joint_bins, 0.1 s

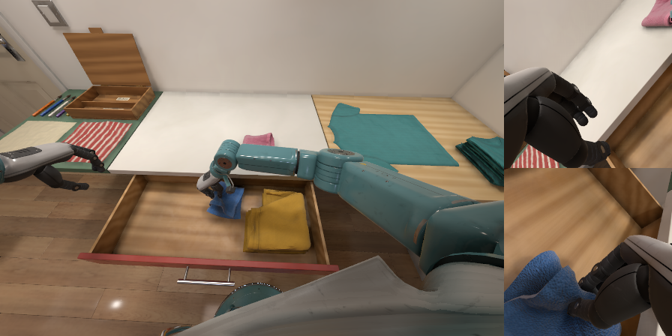R joints 66 13 -78 76 63 -58 -13, 503 18 58, -5 -16 -99, 31 94 -17, 4, tips 17 32 125, 22 51 126, 4 50 127. L joints 72 77 -60 119 79 -48 9, 509 285 285, 14 -9 -99, -83 54 -17, 33, tips 15 -23 124, 21 -71 126, 4 -71 126. Torso joints 241. Base. Head -17 52. Camera 167 -22 620, 59 -18 -79, -29 -96 0

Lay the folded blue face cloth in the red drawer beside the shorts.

128 124 128 121 129 129 125 0 128 128 128 128 128 128 128 128 128 128 128 128 128 128 128 128 88 128 128 128 128 128 128 128 128 128 128 128 128 128 128 128
